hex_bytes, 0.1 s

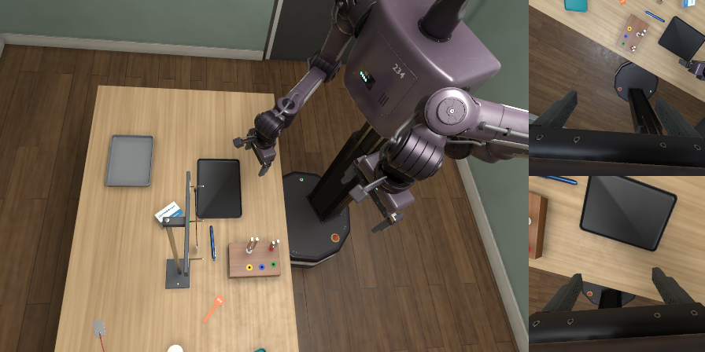R 139 1061 584, -7 100 -1, -44 -2 90, 97. L 314 661 281, 0 100 0, -45 0 89, 110. Base. Camera 1298, 14 89 44, 99 -16 0

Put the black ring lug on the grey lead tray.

8BC79D7BF7D28CD83A7A8800800800800800800000800800800
